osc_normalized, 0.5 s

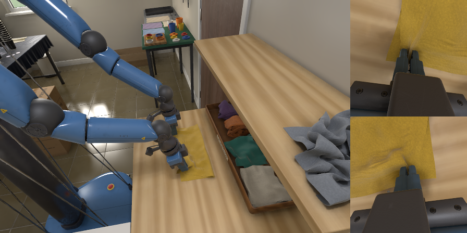R 564 -161 23, 31 -1 -95, -6 -100 0, 4. L 552 53 15, 10 0 -100, 5 -100 0, 8. Base. Camera 515 -605 668, 6 76 -65, 99 -14 -8

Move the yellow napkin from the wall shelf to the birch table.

[-0.006, -0.033, -0.003, 0.000, 0.000, 0.000, 0.62, 0.002, 0.069, -0.005, -0.004, -0.003, 0.002, 0.26, 0.000, 0.000, 0.000]
